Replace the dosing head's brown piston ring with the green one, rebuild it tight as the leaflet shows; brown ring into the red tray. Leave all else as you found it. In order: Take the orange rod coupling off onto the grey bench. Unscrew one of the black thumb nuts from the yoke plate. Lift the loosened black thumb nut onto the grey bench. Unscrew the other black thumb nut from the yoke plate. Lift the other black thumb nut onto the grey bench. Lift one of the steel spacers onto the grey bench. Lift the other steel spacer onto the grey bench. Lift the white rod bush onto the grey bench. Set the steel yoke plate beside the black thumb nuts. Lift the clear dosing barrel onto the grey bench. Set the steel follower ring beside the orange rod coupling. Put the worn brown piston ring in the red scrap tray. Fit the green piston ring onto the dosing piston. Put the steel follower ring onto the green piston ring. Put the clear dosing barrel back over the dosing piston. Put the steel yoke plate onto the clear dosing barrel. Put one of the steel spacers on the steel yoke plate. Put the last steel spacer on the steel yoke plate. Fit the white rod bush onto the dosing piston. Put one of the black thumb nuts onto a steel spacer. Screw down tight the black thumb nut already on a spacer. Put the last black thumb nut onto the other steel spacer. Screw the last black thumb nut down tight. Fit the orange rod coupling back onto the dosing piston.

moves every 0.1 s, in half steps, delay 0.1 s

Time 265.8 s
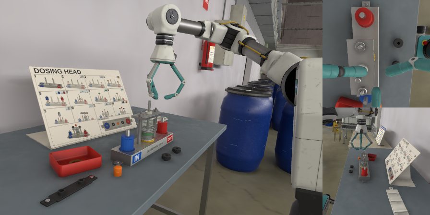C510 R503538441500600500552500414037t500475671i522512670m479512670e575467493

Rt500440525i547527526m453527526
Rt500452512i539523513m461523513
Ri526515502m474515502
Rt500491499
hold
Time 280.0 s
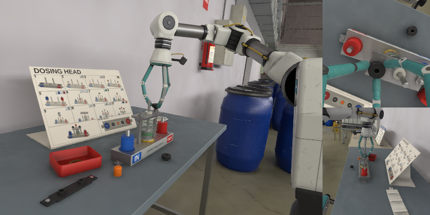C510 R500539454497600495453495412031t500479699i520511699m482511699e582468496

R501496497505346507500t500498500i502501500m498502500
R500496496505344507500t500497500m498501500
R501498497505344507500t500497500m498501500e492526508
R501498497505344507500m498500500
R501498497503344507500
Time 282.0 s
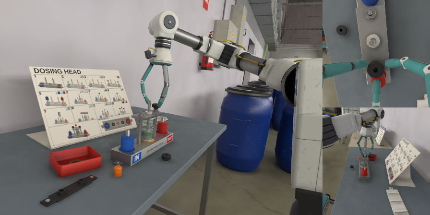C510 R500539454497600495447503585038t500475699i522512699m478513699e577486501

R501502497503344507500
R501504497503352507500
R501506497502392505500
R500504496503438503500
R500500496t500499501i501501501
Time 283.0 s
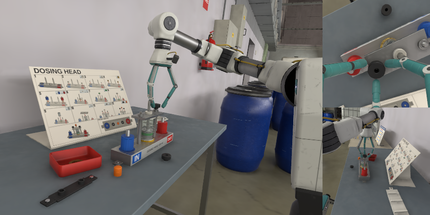C510 R500540454497600495401497489038t500474700i521512699m478513699e576490501

Rt500506499i497498500m504498500
R501498497500502500500t500506499
R501498497500504500500t500505500i496498500m504498500
Rt500499500i496498500m504498500
R501498497502506499500i500501500m504498500
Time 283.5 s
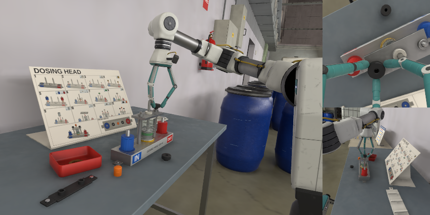C510 R501540454497600495401497490030t500479699i519511699m482511699e576490501

R499498498502512499500t500502500i498500500m501499500e504492500
R501498497499550498500t500508498i492496497m507496497
R501498497498592496500t500511497i487493495m512493495
R501498497498626495500i487493496
R500496496497642493500m510492496e504486498
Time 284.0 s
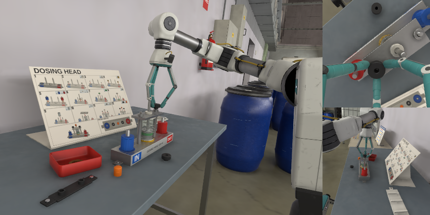C510 R501540454497600496402498520027t500480699i519510699m485510699e576489501

R500496496495648493500i487495496m509493497
R500496496495650493500m509492497
R499498498496650495500e509486500
R499498498497648493500
R499496498497648493500
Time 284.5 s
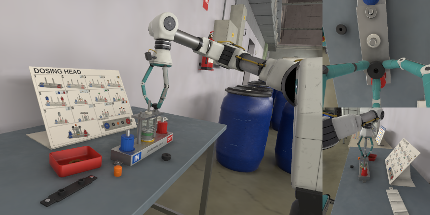C510 R501540454497600495465504594027t500479699i518509699m483510699e577486501

R499498498497648493500t500511497i487495497m513492496e511482500
R499498498498650495500t500513496i486494496m514491495
R501498497498650495500t500514496i485493495m517490494
R499498498497650493500
R499498498495650493500e510482498
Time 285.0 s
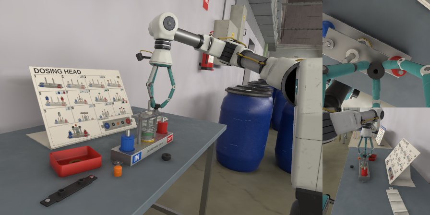C510 R501540454498600496570505572026t500480699i517509699m483510699e578482500

R499498498495650493500
R501498497498650495500
R501498497498650495500i485492495m517488493
R499498498497648493500t500510497i487493496m514489494
R499498498497648493500t500509497i489494497m513490495e509478496
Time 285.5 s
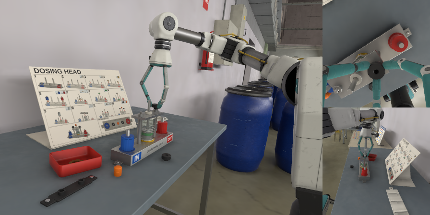C510 R500540454497600496599502487026t500481699i517510699m483511699e579478499

R499498498495648493500t500510497i487493496m515490494
R501498497497650493500t500512496i486492495m517489493
R502498499497650493500i484491495m517488493
R501498497497650493500m517487493
R501498497498650495500t500510498i486493496m513489495e511478495
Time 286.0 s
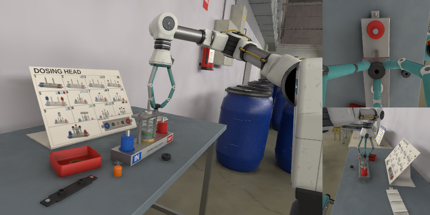C510 R500540454498600495531496405026t500481698i517510699m484511699e581473498

R501498497498648495500t500508498i488494496m512489495
R501498497498648495500t500507498i488495496m511490495e512472493
R501498497495648493500
R499498498495642493500
R501498497496604495500
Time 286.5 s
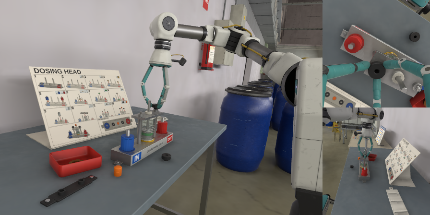C510 R500540454498600496443495418027t500481699i518510699m484511699e582469496

R499496498499560498500
hold
hold
hold
Rt500511497i485494495m513490495
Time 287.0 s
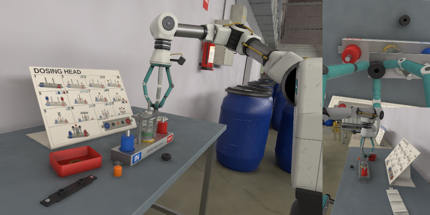C510 R500540454498600496418496444027t500480699i518510699m484511699e582466495

Rt500505499i492497498m507495498
R501496497500498500500t500499500i500500501m499500500
R501492497501470502500i501501500m499500500
R501490497502422504500t500498500i501501500m498501500e501512506
R501490497502378505500t500498500i501501499e498522510
R501492497503352507500t500498500i502501500m498502500e496526511
R501494497505344507500i502501500m497502500e494530511
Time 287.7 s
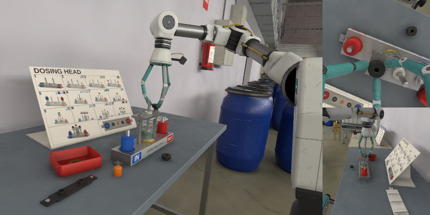C510 R500539454497600495448495415032t500477699i520512699m482512699e582468496

R501498497505340507500t500498500m497501500
R501498497505340507500
R500498496503340507500e493530510
R500498496503340507500t500499501m499500500
R500498496504338509500
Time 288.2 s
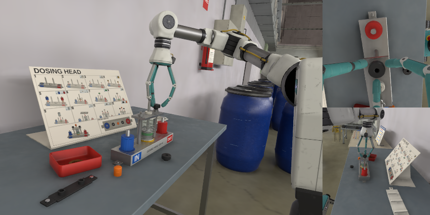C510 R500539454498600495561497421038t500475699i522512700m478513699e580474498

R501498497504338509500
R501498497506338508500e498528510
R501498497506340508500
R501496497505340507500
R501498497505340507500e496522506
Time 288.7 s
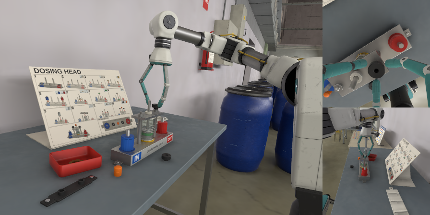C510 R500539454497600495600503509038t500474700i522512700m478513699e579478499

R501498497503340507500
R501498497503338507500
R501498497503338507500e501522506
R501498497506338508500
R501498497505340507500
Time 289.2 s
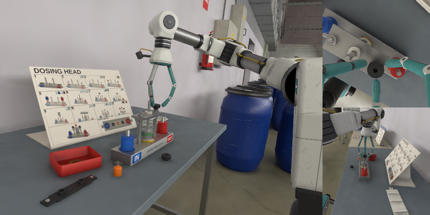C510 R500539454498600495536505593038t500474700i522512700m478513699e578483500

R500496496505340507500
R500496496503340507500e497518503
R501498497503338507500
R501498497503338507500
R501500497503338507500
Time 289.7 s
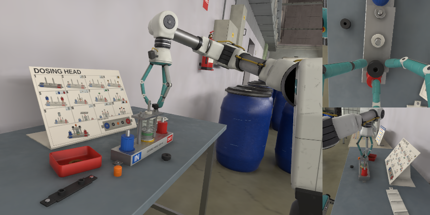C510 R501539454497600495425501566038t500474700i522512700m478513699e577487501

R500506496505340507500e497522503
R501508497505366507500
R500506496504412505500
hold
Ri502500500
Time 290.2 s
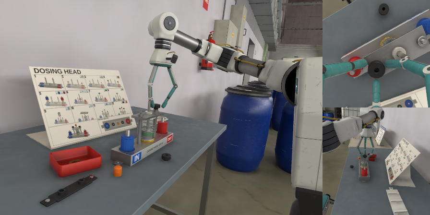C510 R500540454497600496400497492038t500474700i520512699m478513699e576490501

R500498496500496500500i503501500
hold
Ri504501501
Rt500504500i500499501m502498500
R501498497500502500500t500506500i497498501m504497500
Rt500506500i496498500
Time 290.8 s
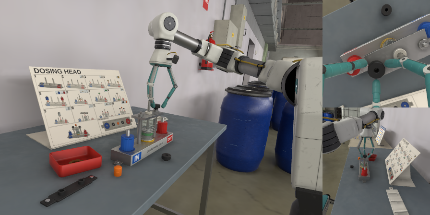C510 R500540454497600495401497489035t500477700i521511700m479512699e576490501

R501498497500504500500t500506500i495498500m504498500
R501498497502504499500t500501499i499500499m504498500
R499498498502506499500m504498500
R498498496500512500500t500506498i494497498m504498499
R500498496499550498500t500512497i487493496m509495496
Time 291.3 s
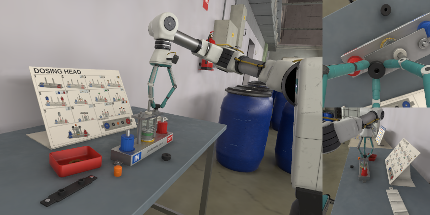C510 R500540454498600496400497491029t500479700i519511699m483510700e576490501

R501498497498592496500t500514497i485492496m511493496
R499498498498626495500i485493495m512492495e507490501
R498498496497642493500t500512497i486493496m510492496
R499498498495648493500t500513496i484492495m512491495
R499498498495650493500t500515495i483492494m514491494e509486500
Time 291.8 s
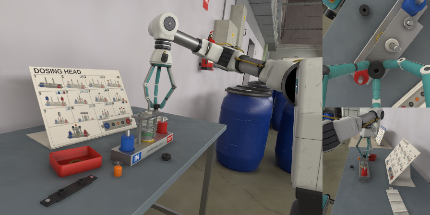C510 R501540454498600496417501556026t500480700i518509699m484509699e576488501

R499498498497650493500t500517495i482491494m516490494
R499498498498648495500t500516495
R499498498497648493500e511480500
R499498498498650495500
R499498498497650493500
